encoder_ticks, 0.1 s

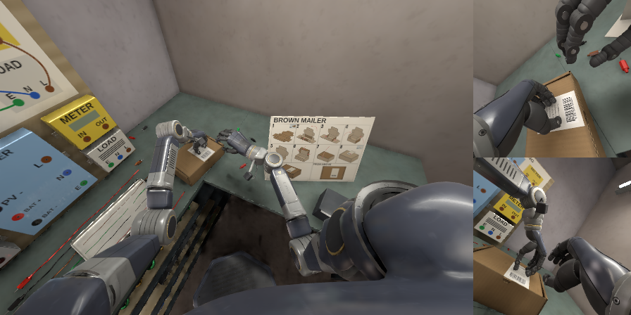R joints 40 10 -37 89 -88 42 97, 570 -95 161, 64 51 -58, 45 36 82, 30, tips 15 24 124, 21 69 125, 4 69 125, -13 70 122, -28 71 110. L joints -16 46 0 57 15 -69 -25, 635 -5 90, 0 0 -100, -78 63 0, 30, tips 15 -24 124, 21 -69 125, 4 -70 126, -12 -70 122, -28 -72 109. Torso joints 615. Base. Head -17 52. Camera 106 -23 669, 59 -18 -79, -29 -96 0
2507,2156,1622,3056,1045,2522,3149,30,15,24,124,21,69,125,4,69,125,-13,70,122,-28,71,110,1872,2574,2047,2691,2217,1266,1768,30,15,-24,124,21,-69,125,4,-70,126,-12,-70,122,-28,-72,109,615,0,0,2048,1856,2641

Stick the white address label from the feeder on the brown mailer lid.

2505,2159,1622,3052,1048,2520,3148,30,15,25,124,21,70,125,4,69,125,-13,70,121,-28,71,110,1864,2559,2045,2695,2215,1278,1775,30,15,-24,124,21,-68,125,4,-70,126,-12,-70,122,-28,-72,109,615,0,0,2048,1856,2641
